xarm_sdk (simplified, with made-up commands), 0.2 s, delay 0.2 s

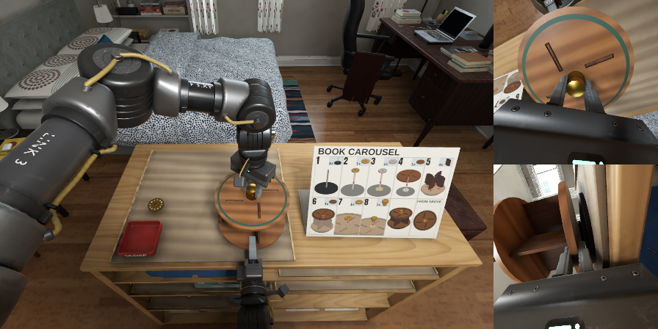R 458 36 43, 99 14 0, 0 0 -100, 12. L 544 48 187, 0 0 -100, 46 89 0, 31. Camera 131 10 732, 68 9 -73, 13 -99 0
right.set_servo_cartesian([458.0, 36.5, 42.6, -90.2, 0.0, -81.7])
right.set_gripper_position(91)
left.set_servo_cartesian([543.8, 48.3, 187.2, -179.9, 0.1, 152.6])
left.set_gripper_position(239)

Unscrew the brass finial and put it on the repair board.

right.set_servo_cartesian([457.6, 36.6, 44.0, -89.7, 0.0, -81.7])
right.set_gripper_position(0)
left.set_servo_cartesian([543.0, 49.1, 187.7, -180.0, 0.0, 167.0])
left.set_gripper_position(324)
